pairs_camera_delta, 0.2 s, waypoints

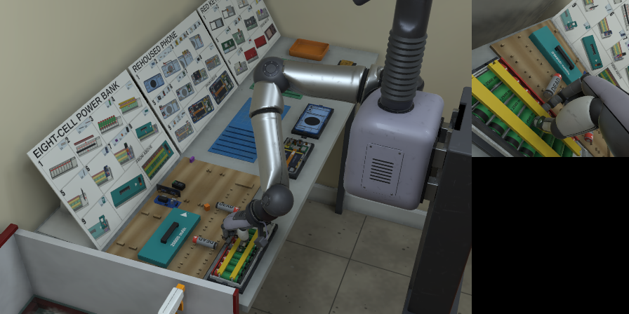R -2 214 1414, 0 78 62, -91 -26 33, 4, tips 12 28 105, 13 50 106, 6 38 53, -8 36 47. Base. Camera 1065, -1 -79 -61

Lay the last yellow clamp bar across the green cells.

position x=+0 y=+0 z=+0 grip=+5 thumb thumb_x=+1 thumb_y=-4 thumb_z=+0 index index_x=+0 index_y=+2 index_z=+0 ring ring_x=+0 ring_y=-1 ring_z=+1 | base forward=+0 left=+0 turn_left=+0.0
